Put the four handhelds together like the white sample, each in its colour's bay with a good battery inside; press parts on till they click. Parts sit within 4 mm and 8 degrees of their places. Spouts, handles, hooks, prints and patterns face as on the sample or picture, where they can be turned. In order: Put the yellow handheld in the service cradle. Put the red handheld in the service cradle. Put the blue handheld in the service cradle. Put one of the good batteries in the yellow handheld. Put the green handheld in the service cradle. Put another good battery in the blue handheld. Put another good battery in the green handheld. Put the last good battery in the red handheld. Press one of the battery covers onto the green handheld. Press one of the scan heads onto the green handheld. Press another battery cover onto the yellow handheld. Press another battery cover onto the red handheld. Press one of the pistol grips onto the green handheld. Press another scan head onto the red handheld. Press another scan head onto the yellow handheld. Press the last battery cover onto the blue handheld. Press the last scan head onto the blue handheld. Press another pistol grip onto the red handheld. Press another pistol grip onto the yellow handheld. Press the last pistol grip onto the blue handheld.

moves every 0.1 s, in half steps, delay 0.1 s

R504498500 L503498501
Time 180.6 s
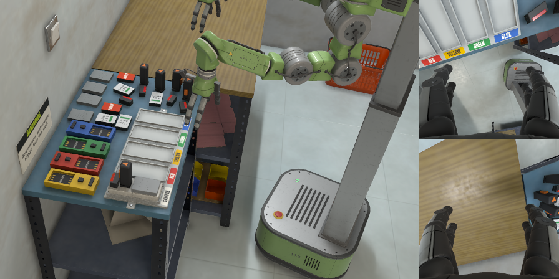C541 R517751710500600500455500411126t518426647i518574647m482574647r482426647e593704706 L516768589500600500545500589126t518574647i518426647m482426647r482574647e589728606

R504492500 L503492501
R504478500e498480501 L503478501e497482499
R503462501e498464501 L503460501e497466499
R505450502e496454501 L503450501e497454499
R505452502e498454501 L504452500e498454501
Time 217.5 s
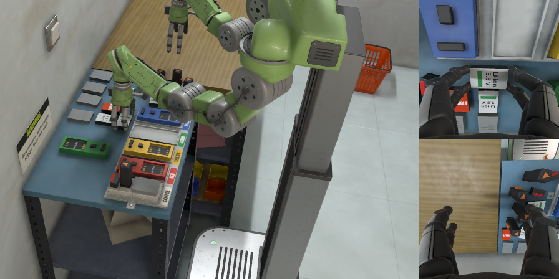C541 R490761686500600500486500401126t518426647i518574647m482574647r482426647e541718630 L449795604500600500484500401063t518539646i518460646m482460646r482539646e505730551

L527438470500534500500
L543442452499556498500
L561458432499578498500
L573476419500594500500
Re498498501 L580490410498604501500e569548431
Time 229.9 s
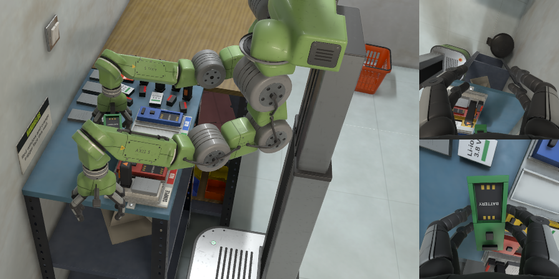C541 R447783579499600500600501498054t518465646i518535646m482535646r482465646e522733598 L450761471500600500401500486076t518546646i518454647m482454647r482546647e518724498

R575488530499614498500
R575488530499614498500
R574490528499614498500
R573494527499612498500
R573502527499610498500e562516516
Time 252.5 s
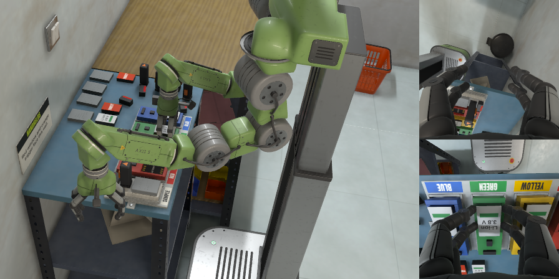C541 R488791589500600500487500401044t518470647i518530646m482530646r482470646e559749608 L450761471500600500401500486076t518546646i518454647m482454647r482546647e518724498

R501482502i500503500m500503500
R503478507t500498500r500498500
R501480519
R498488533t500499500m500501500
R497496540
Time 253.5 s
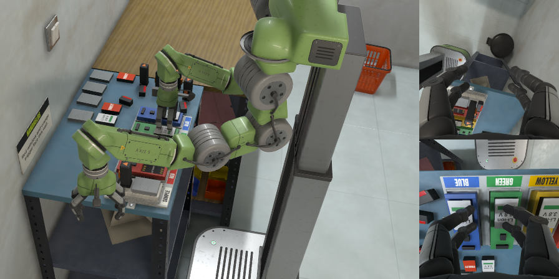C541 R487789598500600500487500401049t519467646i518533646m482533646r482467646e560748608 L451761471500600500401500486076t518546646i518454647m482454647r482546647e518724498

R507534501i500501501m500501501
R505536502
R506534504i500502502
R504520505i500503502m500503502
R504506505
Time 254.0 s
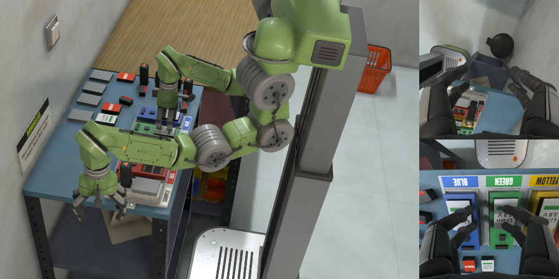C541 R487789597500600500487500401050t518466646i518532645m482532646r482467646e559748608 L451761471499600500401500486076t518546646i518454647m482454647r482546647e518724498

R501492504500500500500t500501501i500504502m500503502
R501482502t500500501i500503502
R502482499i500501501
Ri500499500m500499500
Ri500498499
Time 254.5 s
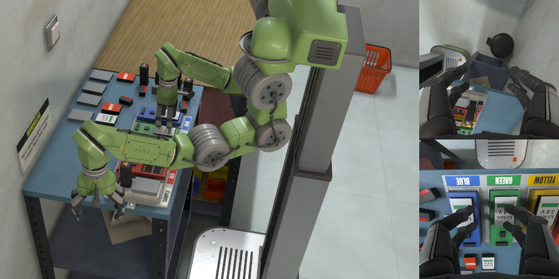C541 R487787598500600500487500401052t518467647i518535648m482535647r482467646e560747608 L451761471500600500401500486076t518546646i518454647m482454647r482546647e518724498

Rt500500499m500499499
R501500502m500499499
hold
hold
R501500504
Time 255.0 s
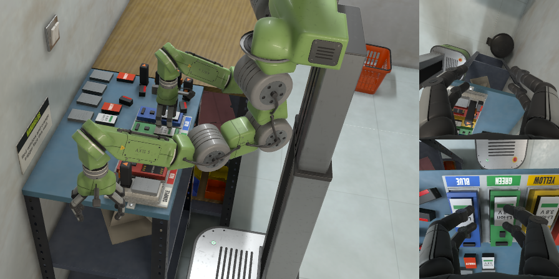C541 R487787598500600500487500401050t518467646i518533647m482533646r482467646e560747608 L450761471500600500401500486076t518546646i518454647m482454647r482546647e518724498

hold
hold
hold
R496500501
R488500503
R468498506
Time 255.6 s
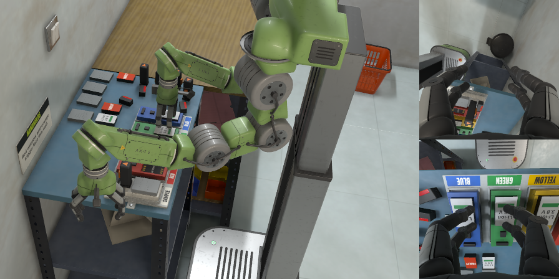C541 R486787598500600500487500401050t518467646i518533647m482533646r482467646e558747608 L451761471500600500401500486076t518546646i518454647m482454647r482546647e518724498

R444498512
R414498515
R392498520
R378496523
R375494522501502502500
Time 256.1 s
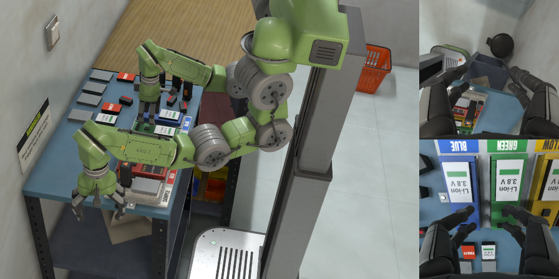C541 R465787601501600500487500401050t518467646i518533647m482533646r482467646e535745607 L450761471500600500401500486076t518546646i518454647m482454647r482546647e518724498

R377496521
R383500521
R408510518
R434516514
R466516507
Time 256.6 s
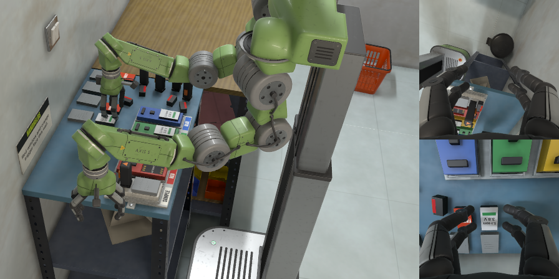C541 R436788606501600500486500401050t518467646i518533647m482533646r482467646e511738608 L450761471500600500401500486076t518546646i518454647m482454647r482546647e518724498

R488510503
R501506502
hold
R503500501
hold
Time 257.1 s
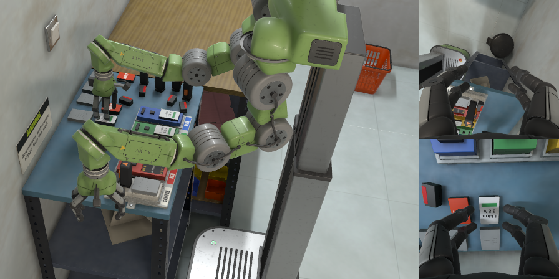C541 R433790607500600500486500401050t518467646i518533647m482533646r482467646e510738608 L451761471500600500401500486076t518546646i518454647m482454647r482546647e518724498

hold
hold
hold
R504498499
hold
R503498501
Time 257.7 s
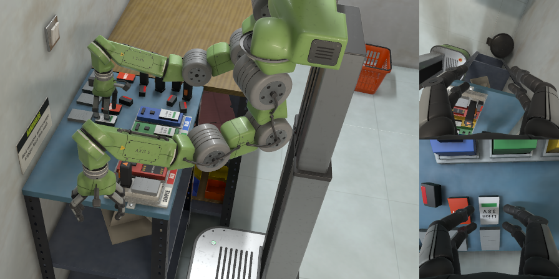C541 R433790607500600500486500401050t518467646i518533647m482533646r482467646e510738608 L451761471500600500401500486076t518546646i518454647m482454647r482546647e518724498

hold
hold
R503504501
R502512499
R502524499
R502534499
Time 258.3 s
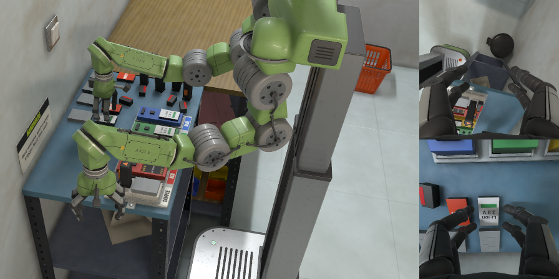C541 R433793607500600500486500401050t518467646i518533647m482533646r482467646e510738608 L451761471500600500401500486076t518546646i518454647m482454647r482546647e518724498

R503530501
R503520501
hold
hold
R503498501
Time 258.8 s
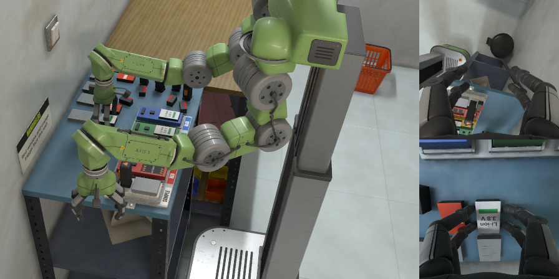C541 R433798607500600500486500401050t518467646i518533647m482533646r482467646e510740608 L450761471500600500401500486076t518546646i518454647m482454647r482546647e518724498

hold
Rt500502500i500497500m500497500r500502500
R503500501t500508500i500491500m500492500r500508500
R503502501t500511500i500489500m500489500r500511500
Rt500504499i500493498m500493499r500507499
Rt500509497i500483494m500484495r500516495
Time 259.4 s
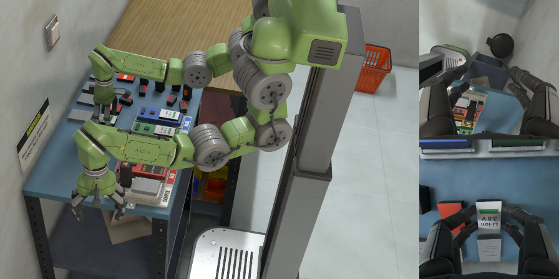C541 R433798607500600500486500401040t518472647i518528647m482528647r482472647e510740608 L451761471500600500401500486076t518546646i518454647m482454647r482546647e518724498

Rt500516494i500474490m500475491r500525491
Rt500518495i500474491m500475491r500526491
Rt500517495
R503498501
R503492501
R502484499
R508464493
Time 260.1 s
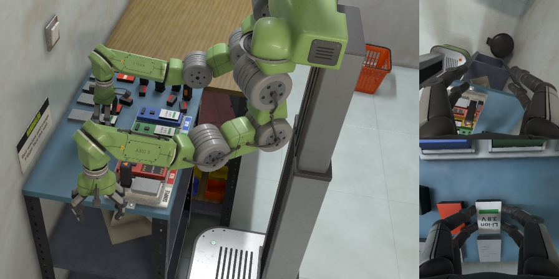C541 R433797606500600500486500401038t518473646i518527646m482527646r482473646e510739607 L450761471500600500401500486076t518546646i518454647m482454647r482546647e518724498

R519446482
R535440458
R553444433
R572460411
R582476398
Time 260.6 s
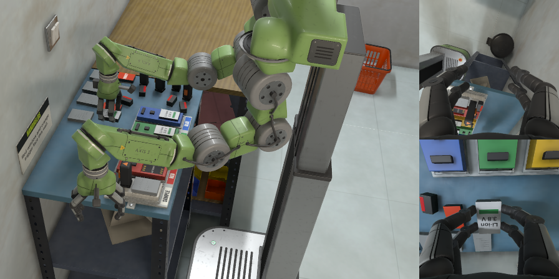C541 R441784596499600500486500401038t518473646i518527646m482527646r482473646e518740603 L450761471500600500401500486076t518546646i518454647m482454647r482546647e518724498

R585490390
R585494390
R583498391e550504474 Le497502499
R584500393
R585502395
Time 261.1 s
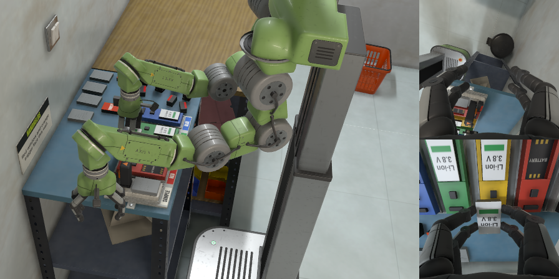C541 R462782568499600501486501401038t518473646i518527646m482527646r482473646e532743595 L450761471500600500401500486076t518546646i518454647m482454647r482546647e518724498

R581506401
R568512417
R549518439
R529516465
R514512486
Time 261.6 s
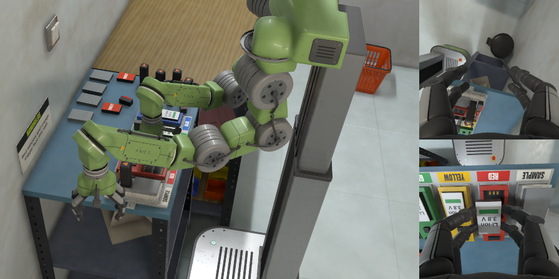C541 R479785546500600501486501401038t518473646i518527646m482527646r482473646e538746591 L451761471500600500401500486076t518546646i518454647m482454647r482546647e518724498

hold
hold
R503498501
hold
R503500501e497510497
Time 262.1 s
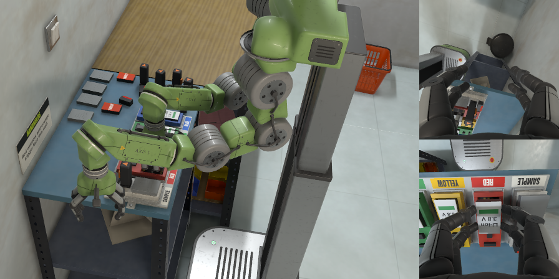C541 R480787545500600500486500401038t518473646i518527646m482527646r482473646e538746591 L450761471500600500401500486076t518546646i518454647m482454647r482546647e518724498

R503506501e497514497
R501512504e500512500
R503514503e503504503
R503516503
R503512501
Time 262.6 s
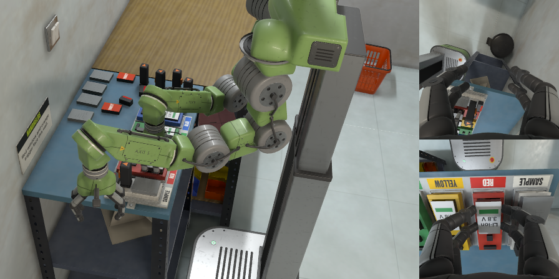C541 R480790545500600500486500401038t518473646i518527646m482527646r482473646e538749591 L450761471500600500401500486076t518546646i518454647m482454647r482546647e518725498

R501506502
R503504501
R503504501
R503504501
hold
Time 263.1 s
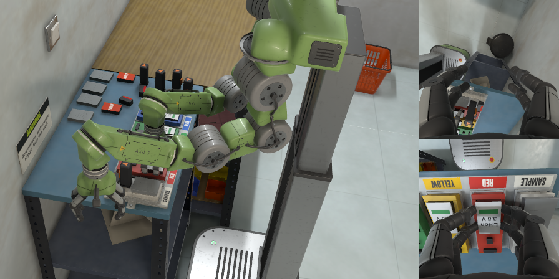C541 R480791545500600500486500401038t518473646i518527646m482527646r482473646e538749591 L451761471500600500401500486076t518546646i518454647m482454647r482546647e518725498

hold
Rt500509498i500487497m500487497r500513497
R503500503t500499500i500499500m500499500r500501500
Ri500501500m500501500r500499500
Rt500499500i500501500m500501500r500499500
R503500501t500499500i500502500m500502500r500498500
R503498501t500498500i500503500m500503500r500498500
R503490501t500497500i500504500m500504500r500497500
R501482504t500498500r500497500
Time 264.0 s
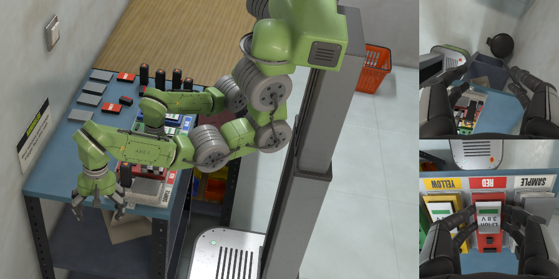C541 R480791545500600500486500401045t518469646i518530646m482530646r482470646e538749591 L451761471500600500401500486076t518546646i518454647m482454647r482546647e518725498

R504478509
R503480518t500499500
R506486530i500501500
R508496540
R505504535m500501500
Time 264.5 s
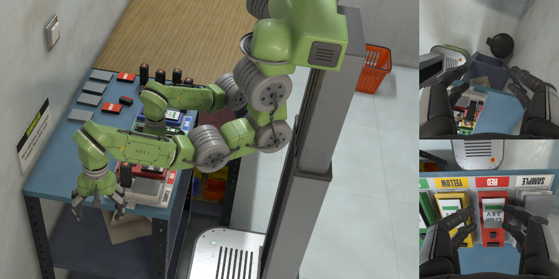C541 R480786550500600500486500401049t518467646i518533646m482533646r482467646e540748594 L450761471500600500401500486076t518546646i518454647m482454647r482546647e518725498

R503510523e509498511
R504518511
R504526505
R505530502
R506536504i500501501r500500501
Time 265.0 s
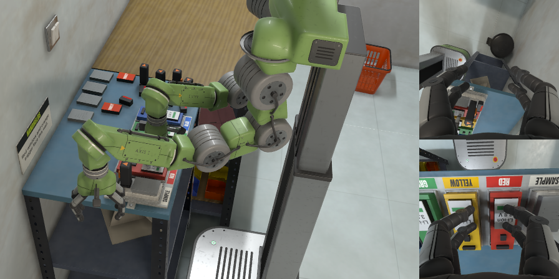C541 R481789553499600500486500401050t518467646i518533646m482533646r482466646e542749595 L451761471500600500401500486076t518546646i518454647m482454647r482546647e518725498

Rt500500501m500501501
Ri500500501m500500501
R505522507t500505500i500493500m500493500r500508500
R502506506t500510499i500487498m500486498r500515498
R502494506t500512498i500484497m500484497r500517497
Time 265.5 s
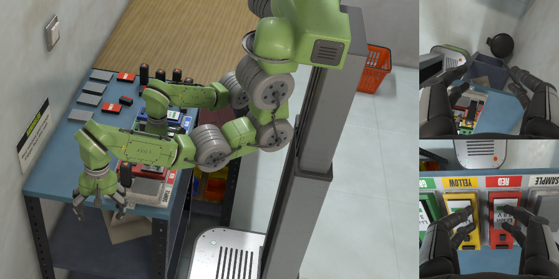C541 R481789553499600500486500401047t518467646i518530645m482532646r482468646e542748595 L451761471500600500401500486076t518546646i518454647m482454647r482546647e518725498

R501482504t500497501i500506501m500504501r500495501
R503480501i500512503
hold
hold
R503498501
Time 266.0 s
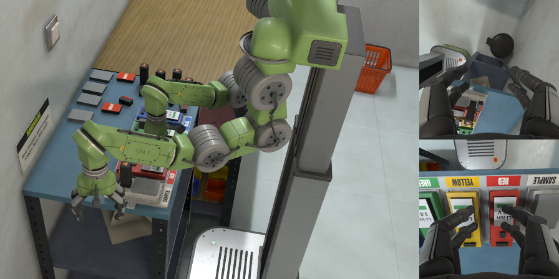C541 R481787554500600500486500401049t518467647i518532647m482532646r482468646e541747595 L451761471500600500401500486076t518546646i518454647m482454647r482546647e518725498

R501498502t500498500i500503500m500503500r500497500
R498500505t500495500i500506500m500506500r500494500
R494498513i500505500
R482496529
R465494547
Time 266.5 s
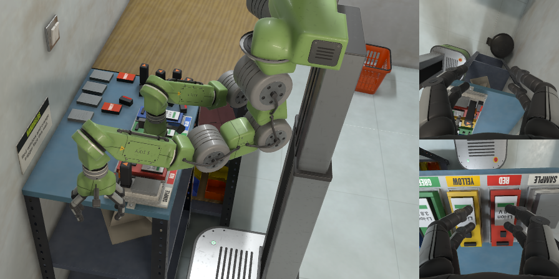C541 R479786555500600500486500401059t518462647i518538647m482538646r482462646e541747596 L450761471500600500401500486076t518546646i518454647m482454647r482546647e518725498

R447494567500502500500
R432492583
R424490595500502500500
R421490599501502502500
R419490599501504502500
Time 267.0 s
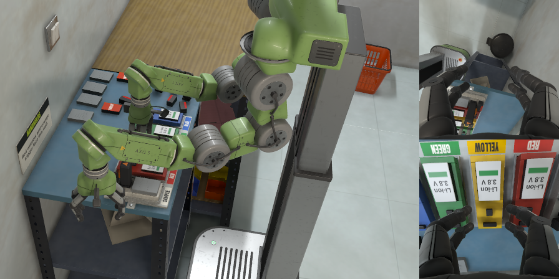C541 R463785575501600499485500401060t518462647i518538647m482539646r482462646e531744599 L450761471500600500401500486076t518546646i518454647m482454647r482546647e518725498

R419490599
R420490601501502502500
R420490601501504502500
R419490599
R419490599501502502500
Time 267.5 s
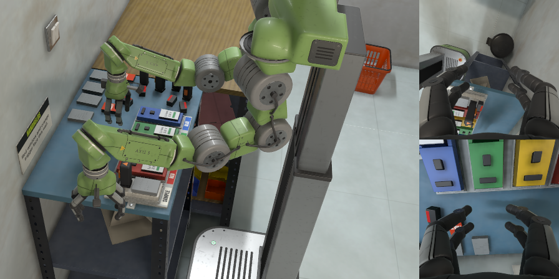C541 R441783601501600499482499402060t518462647i518538647m482539646r482462646e514737607 L450761471500600500401500486076t518546646i518454647m482454647r482546647e518725498

R419494599501502502500
R419498599501504504500
R423508593
R430520584501502502500
R448532564501502502500
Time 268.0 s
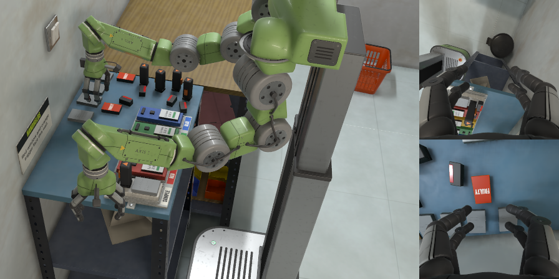C541 R420784626501600499480500402060t518462647i518538647m482539646r482462646e494724618 L450761471500600500401500486076t518546646i518454647m482454647r482546647e518725498

R467536541
R486530519
R495516504
R501506497
hold
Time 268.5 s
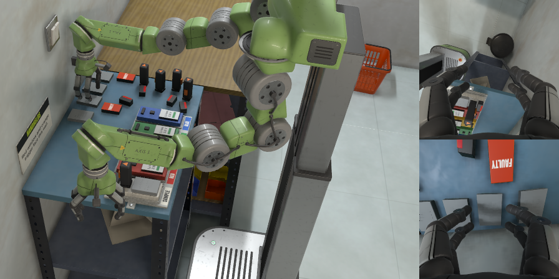C541 R413791634501600499479500402060t518462647i518538647m482539646r482462646e489718621 L450761471500600500401500486076t518546646i518454647m482454647r482546647e518725498

hold
hold
R502506499
R503514497
R503524497
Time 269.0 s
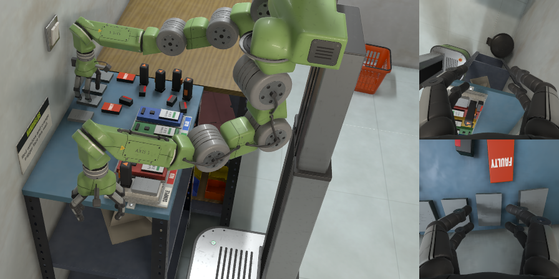C541 R413792634500600500479500402060t518462647i518538647m482539646r482462646e489718621 L450761471500600500401500486076t518546646i518454647m482454647r482546647e518725498

R503532497
R504528499
R504518499
R503506501e497502499
Re500504500
